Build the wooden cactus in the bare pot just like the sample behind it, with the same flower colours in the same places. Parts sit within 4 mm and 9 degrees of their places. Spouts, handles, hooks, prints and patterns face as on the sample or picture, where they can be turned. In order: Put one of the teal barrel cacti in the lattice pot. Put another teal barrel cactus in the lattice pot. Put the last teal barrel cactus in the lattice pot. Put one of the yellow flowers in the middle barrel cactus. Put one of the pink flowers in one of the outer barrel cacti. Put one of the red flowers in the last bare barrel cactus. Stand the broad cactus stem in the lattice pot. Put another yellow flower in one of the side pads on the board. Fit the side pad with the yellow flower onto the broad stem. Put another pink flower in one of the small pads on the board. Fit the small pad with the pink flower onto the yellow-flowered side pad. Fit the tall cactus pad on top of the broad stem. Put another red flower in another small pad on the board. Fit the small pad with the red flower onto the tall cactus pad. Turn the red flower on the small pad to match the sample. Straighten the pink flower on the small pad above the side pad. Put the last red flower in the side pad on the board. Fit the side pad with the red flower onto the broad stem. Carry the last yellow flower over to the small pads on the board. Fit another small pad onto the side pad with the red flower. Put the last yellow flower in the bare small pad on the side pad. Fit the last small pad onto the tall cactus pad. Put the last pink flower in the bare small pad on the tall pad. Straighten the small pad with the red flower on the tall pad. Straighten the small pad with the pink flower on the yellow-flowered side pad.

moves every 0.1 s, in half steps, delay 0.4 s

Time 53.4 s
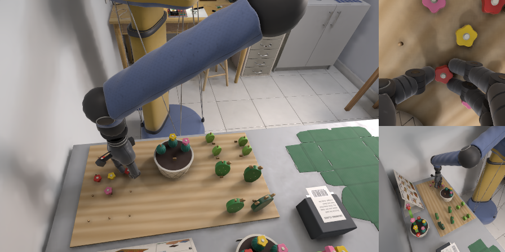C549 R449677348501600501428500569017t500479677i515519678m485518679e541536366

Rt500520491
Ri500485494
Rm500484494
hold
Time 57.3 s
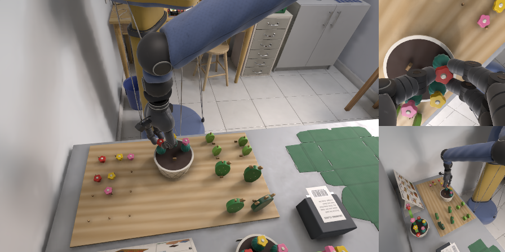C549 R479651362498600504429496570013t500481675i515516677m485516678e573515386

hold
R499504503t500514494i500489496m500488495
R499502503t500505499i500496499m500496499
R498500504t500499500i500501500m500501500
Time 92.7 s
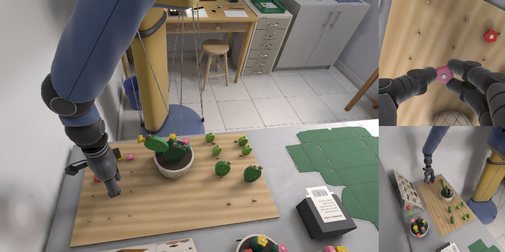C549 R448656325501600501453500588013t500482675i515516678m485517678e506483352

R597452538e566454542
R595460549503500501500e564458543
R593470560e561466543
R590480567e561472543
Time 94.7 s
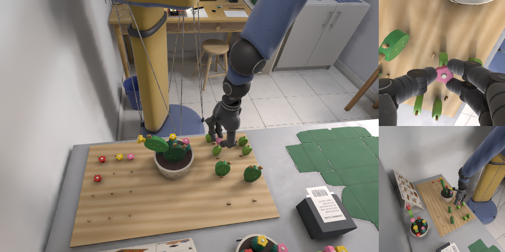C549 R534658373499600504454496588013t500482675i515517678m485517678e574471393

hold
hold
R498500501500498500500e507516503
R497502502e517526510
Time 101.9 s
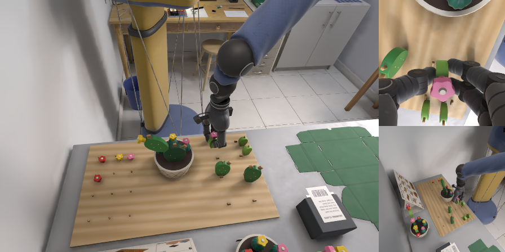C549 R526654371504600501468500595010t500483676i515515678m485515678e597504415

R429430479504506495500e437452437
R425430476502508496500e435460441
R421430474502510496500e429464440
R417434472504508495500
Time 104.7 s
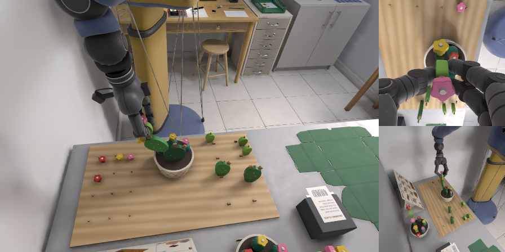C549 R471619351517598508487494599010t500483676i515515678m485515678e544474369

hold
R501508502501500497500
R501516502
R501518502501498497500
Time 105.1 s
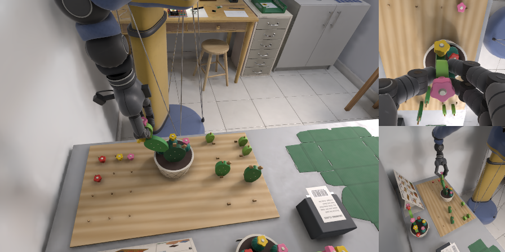C549 R471620352517598508487494599010t500483676i515515677m485515678e544475368

R503516501501496497500
R504510502
R502504503500498500500
R503504505
hold
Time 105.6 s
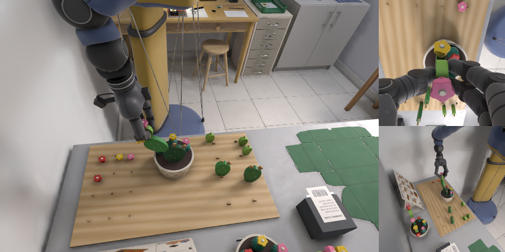C549 R471622351518598508486494599010t500483676i515515677m485515678e543476367

hold
hold
R501500502502500499500
R501496502504502499500
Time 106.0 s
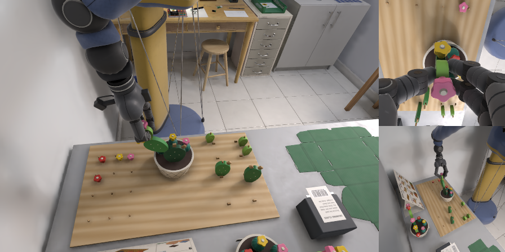C549 R471623351518598509484494599010t500483675i515515677m485515678e543477367

hold
hold
hold
Rt500509496i500492497m500492497
R499496503t500501500i500499500m500499500
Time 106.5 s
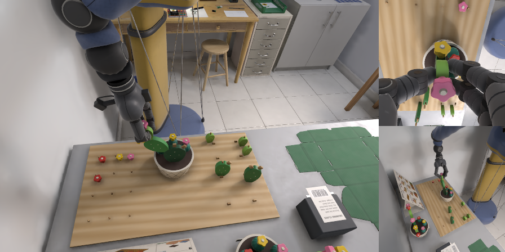C549 R471623351518598510485493599010t500483676i515515677m485515678e543477367

Rt500499500i500501500m500501500
Rt500498500i500503500m500503500
R498496504t500497500i500504500m500504500
Rt500492500i500509500m500509500
R497492502t500491500i500509500m500509500
R496486501t500494500
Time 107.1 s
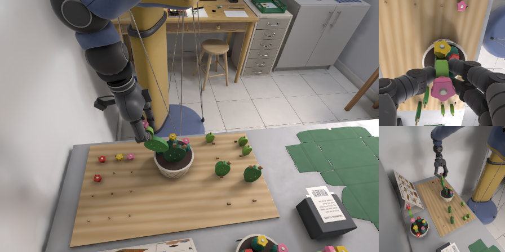C549 R472623351518598511485492599014t500481676i515517678m485517678e543476367

R493468500
R490446500
R492418498499502503500
R502404496498504504500e523446530
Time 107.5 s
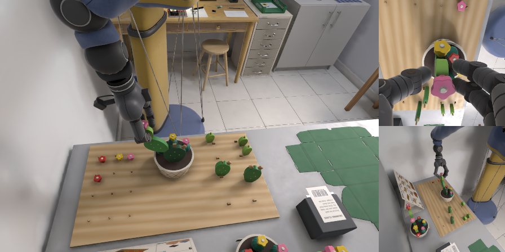C549 R471622351518598511485492599031t500472676i515525678m485525678e543476367

R543432495498506504500e524424542
R581476495498506504500e543438551
R603512497499506506500e564476553
R607530496499506506500e573508549
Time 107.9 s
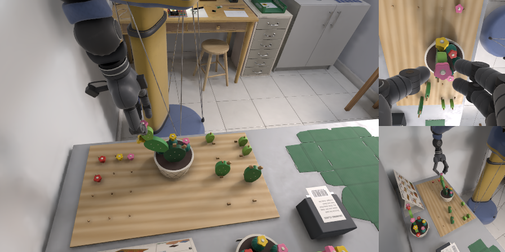C549 R470609350517598510486492599033t500472676i515527678m485527678e545471370

R607538496499506506500e569518547
R604540499498506504500
R602538500496506505500
R602538500496506505500
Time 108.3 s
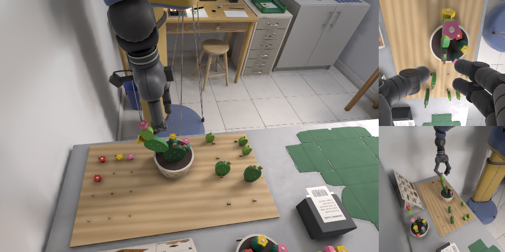C549 R484605349514599508490493599033t500472676i515527678m485527678e555458381

R604538503498506504500
R603538501497506502500
R604540499495506503500e562546554
R604540499496506505500e560548555
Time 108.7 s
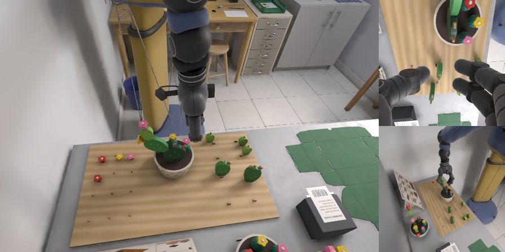C549 R510615347510599506496494600033t500472676i515527678m485527678e570462392

R602540500498506504500e551542550
R602538500497508502500e537532540
R599544499495506503500
R593550501496506505500
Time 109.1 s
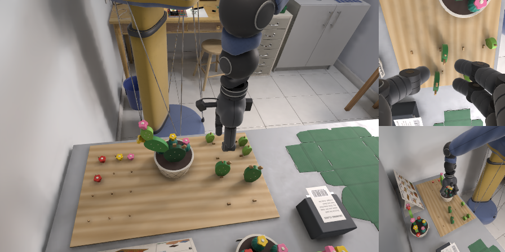C549 R532624347507600504501496600034t500472676i515527678m485527678e583468405

R574568502498506504500
R549578500497506502500
R523572501
R504550502497502499500
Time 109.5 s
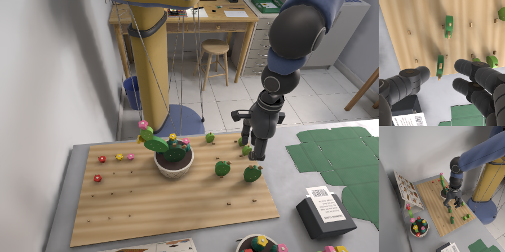C549 R554633346503600502505498600034t500472676i515527678m485527678e593475416

R498524504
R498504504
hold
hold
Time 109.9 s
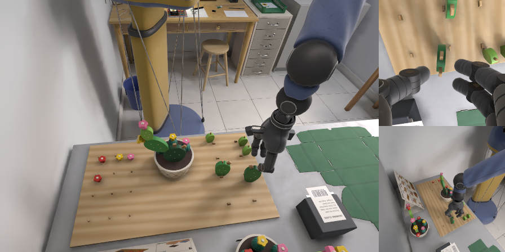C549 R563649345501600501509499600034t500472676i515527678m485527678e597487419

R497514499t500503501i500497500m500497500
R494534499t500504499i500497499m500496499
R496556501t500502500i500497500m500497500
R497566502t500505499i500496499m500496499e509590503
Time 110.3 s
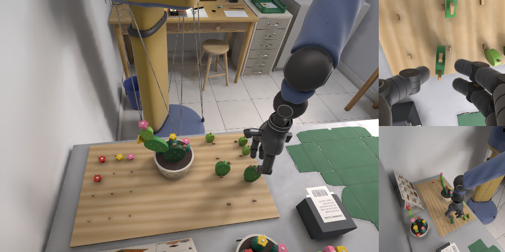C549 R563651345501600500510500600034t500472676i515527678m485527678e598490418

R498554504t500510497i500492498m500492498e514594513
R499532506t500501500i500499500m500498500
R499514506t500496501i500503501m500503501e501538502
Rt500494502e500522500
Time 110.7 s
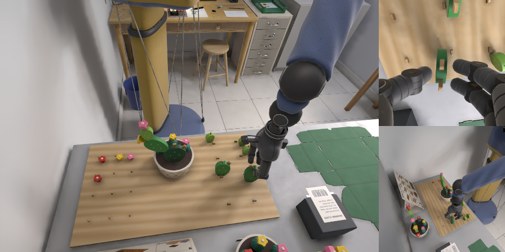C549 R563660345501600500510500600027t500475676i515524678m485524678e597496417

hold
hold
hold
hold
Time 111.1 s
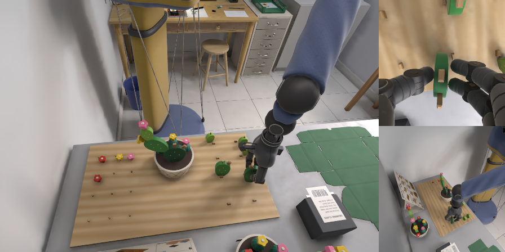C549 R563667345501600500510500600024t500477676i515523677m485522678e599508420

Rt500504500i500496500m500495500
hold
Rt500504500i500496500m500495500
Rt500504500i500496500m500495500
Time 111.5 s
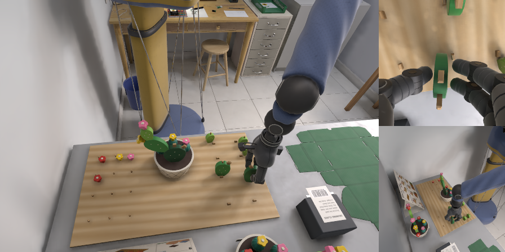C549 R563667345501600500510500600027t500475676i515524678m485524678e600509420

Rt500504500i500496500m500495500
Rt500504500i500496500m500495500
Rt500499500i500496500m500499500
Rt500506498i500496499m500495498
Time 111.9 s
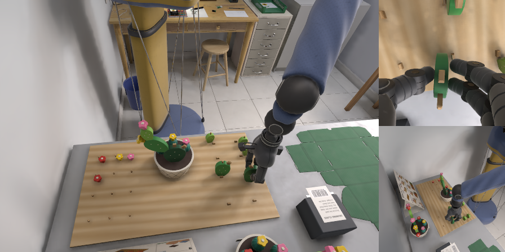C549 R563667345501600500510500600018t500479676i515520678m485519678e600509420

Rt500514494i500491496m500489495
Rt500522490i500486494m500484493
hold
Ri500485494
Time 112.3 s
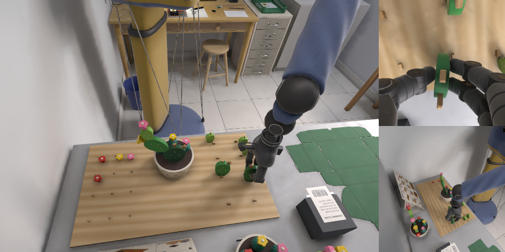C549 R563667345501600500510500600014t500480677i515517678m485516678e600509420

Rm500484494
hold
hold
R492468503
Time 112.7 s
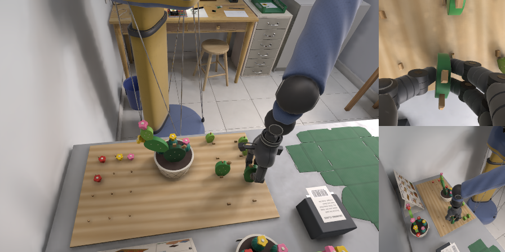C549 R563667345501600500510500600010t500483676i515516678m485515678e600509420

R485438503500498500500
R465414505500494500500
R445406509502490499500
R429406510503490501500e487446482
R422410510503490501500
R418418508503490501500
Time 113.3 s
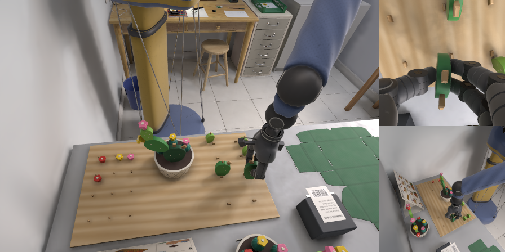C549 R561659345501600500508500600010t500483676i515516678m485515678e600505421

R412426510503490501500
R409428512503490501500
R404432513503490501500
R401438512503490501500e468476457
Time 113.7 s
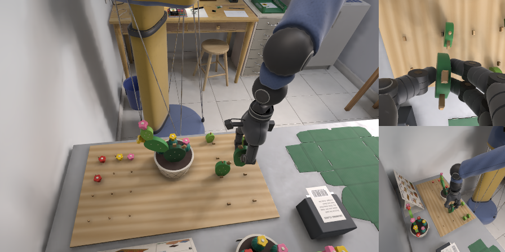C549 R546640347502600501501499600010t500483676i515516678m485515678e599492419

R397444513504490502500e460480450
R393454514504490502500e461490447
R391462512501490502500e455496441
R393484514501490502500
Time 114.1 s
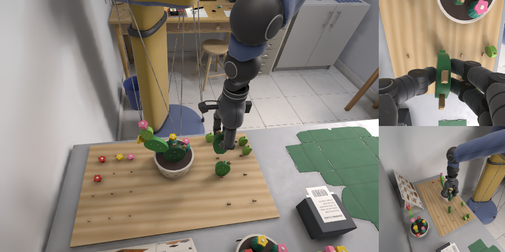C549 R526625349502600502493498600010t500483676i515516678m485515678e594485413

R400504514503492501500
R429524510503494501500
R467534506
R491522504
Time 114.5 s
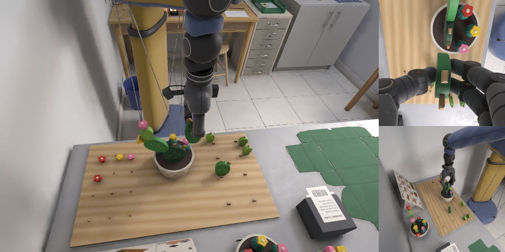C549 R504617352501600504486497599010t500483676i515516678m485515678e586481403

R499506506
hold
hold
R497500499
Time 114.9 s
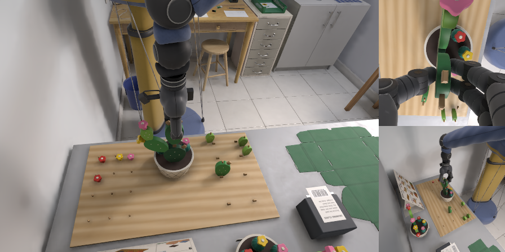C549 R492623353501600505482495598010t500483676i515516678m485515678e578486392

R499506498502500499500
R500508500
R499506503
R499506503
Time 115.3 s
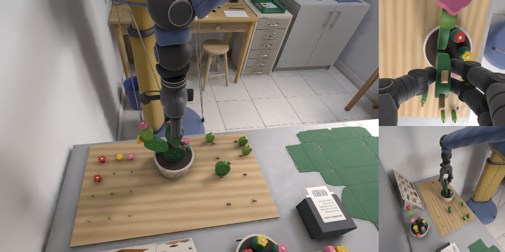C549 R491623354500600505482495598010t500483676i515516678m485515678e578487392

R499510503
hold
hold
R499504503
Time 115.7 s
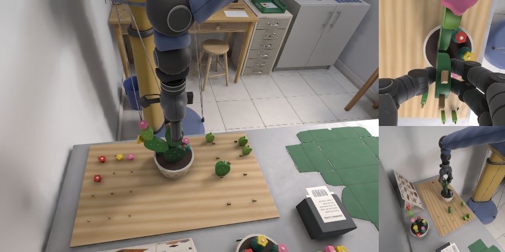C549 R492625353501600506482494598010t500483675i515516677m485515678e577488391

R498498504499502498500
R497494502
R497490502
Rt500518492m500484493
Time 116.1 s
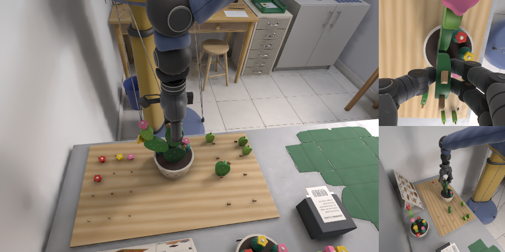C549 R492625353501600506482494598010t500483675i515516677m485515678e577489391

R499492506
hold
R499496503
hold
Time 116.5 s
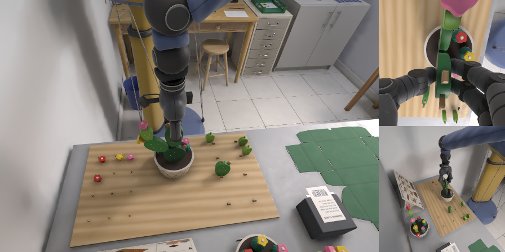C549 R491624353501600506483495598010t500483675i515516677m485515678e577488391

R499500503502502499500
R499502503503504501500
R499502503503502501500
R499504503
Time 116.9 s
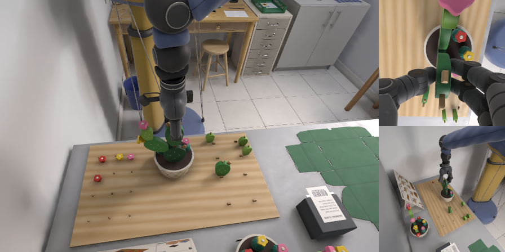C549 R492624353501600506483495598010t500483675i515516677m485515678e577488391

R499506503
R499508503
hold
hold
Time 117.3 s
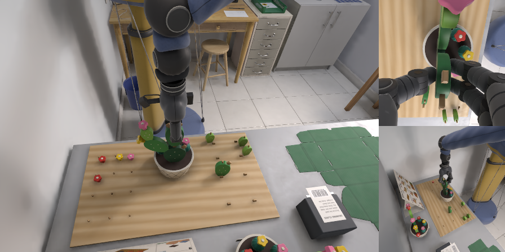C549 R492625353501600507485493599010t500483675i515516677m485515678e577488391

hold
R498510504497496499500
R499516506496494498500
R500518507496494498500
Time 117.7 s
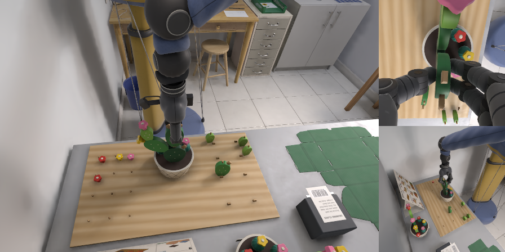C549 R492626353501600507485493599010t500483675i515516677m485515678e576489390

R497518507494496499500
R499512506
hold
hold
